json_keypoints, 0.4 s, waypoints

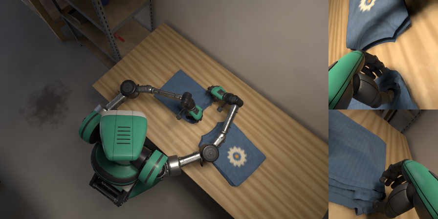R 686 -260 872, 3 18 -98, 34 92 18, 40, tips 15 19 124, 21 75 125, 4 75 125, -13 75 122, -28 77 109. L 493 -226 873, 2 17 -99, -5 98 17, 39, tips 15 -20 125, 21 -74 126, 4 -74 125, -12 -75 122, -28 -77 109. Base. Camera 113 -263 2077, 26 17 -95, 55 -84 0
{"right": {"points": [683.0, -282.2, 990.1, 675.8, -288.1, 866.7, 696.6, -232.4, 877.6], "thumb": [14.7, 19.2, 124.3], "index": [21.3, 74.7, 125.0], "middle": [3.9, 74.7, 125.0], "ring": [-12.8, 75.3, 122.0], "little": [-27.9, 77.2, 109.3]}, "left": {"points": [490.3, -246.1, 991.1, 491.3, -196.5, 877.9, 494.4, -254.8, 867.8], "thumb": [14.9, -19.8, 124.6], "index": [20.8, -74.0, 125.5], "middle": [4.1, -74.2, 125.5], "ring": [-12.4, -74.7, 122.0], "little": [-28.0, -76.7, 109.1]}, "base": [0.0, 0.0, 0.000]}

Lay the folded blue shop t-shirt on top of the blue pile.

{"right": {"points": [684.7, -259.5, 1014.6, 674.0, -287.4, 893.3, 696.6, -221.8, 896.1], "thumb": [14.6, 14.7, 124.3], "index": [21.4, 79.1, 125.0], "middle": [3.9, 79.6, 125.0], "ring": [-12.9, 79.7, 122.0], "little": [-28.0, 82.3, 109.4]}, "left": {"points": [496.6, -228.5, 1014.2, 494.7, -187.5, 896.2, 496.9, -256.4, 892.5], "thumb": [14.9, -14.4, 124.6], "index": [20.8, -79.3, 125.6], "middle": [4.1, -79.0, 125.5], "ring": [-12.4, -79.5, 122.0], "little": [-27.0, -81.9, 109.1]}, "base": [0.0, -0.1, 0.000]}
